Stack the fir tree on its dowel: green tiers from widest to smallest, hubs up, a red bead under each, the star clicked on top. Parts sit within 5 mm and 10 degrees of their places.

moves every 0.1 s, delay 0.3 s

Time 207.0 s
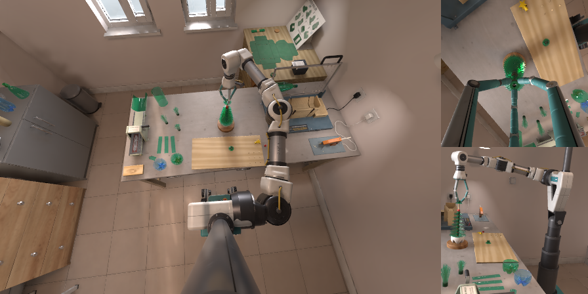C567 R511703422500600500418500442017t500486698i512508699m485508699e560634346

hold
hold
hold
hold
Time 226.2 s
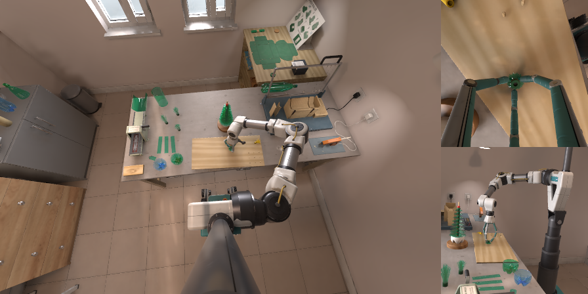C567 R520779366500600500418500442030t500479699i519511700m481511699e592663336

Rt500504500i496497500m504497500
Rt500504500i496497500m504497500
Ri495497500m505498500
Rt500501500i497499499m503499499
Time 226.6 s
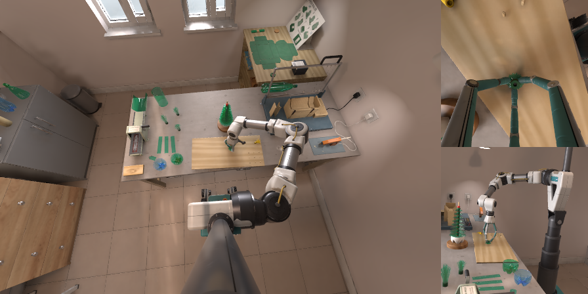C567 R520779366500600500418500442021t500483699i515509700m485508700e592663336

Rt500505499i492496497m508496497
Rt500509496i487493494m513493494
Rt500510496i485492494m515492494
hold
Rm514493495
hold
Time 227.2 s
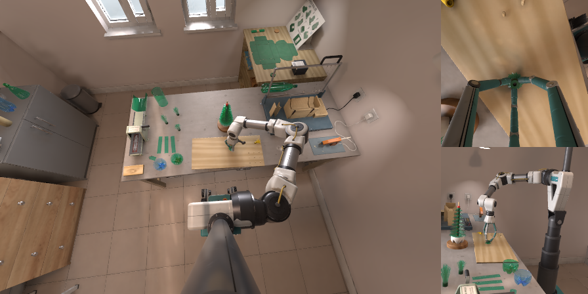C567 R520779366500600500418500442017t500485699i514507700m487507699e592663336

hold
R499487499
R499474500
R498456504
R498444509e506472499
R496437517e504467500
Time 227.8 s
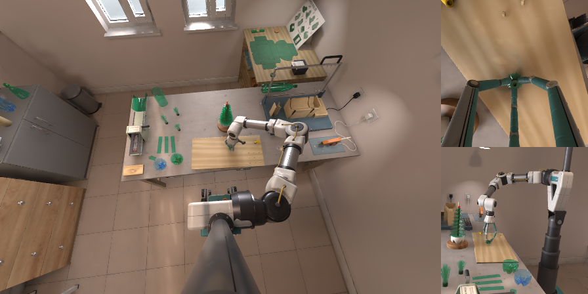C567 R520777366500600500418500442017t500486698i513507700m487507699e593662336

R494435524e499469502
R493435528
R493435530
R493435531
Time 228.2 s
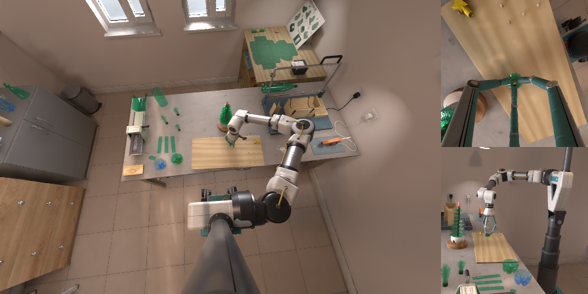C567 R520759370500600501418500442017t500486698i513507700m487507699e594651336

R493435531i485492494m514494495
R493436531
R493436531
R493436531
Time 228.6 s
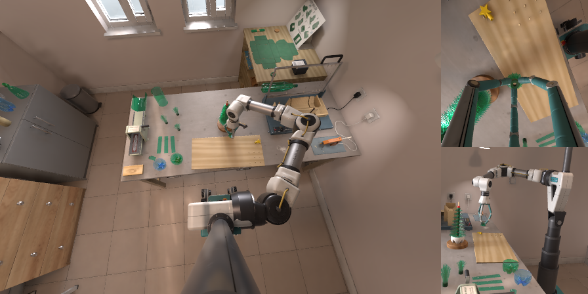C567 R518737380500600500418500442017t500486698i513507700m487507699e592641337

R493436531e478472506
R493437533e476474506
R492440536
R490450544
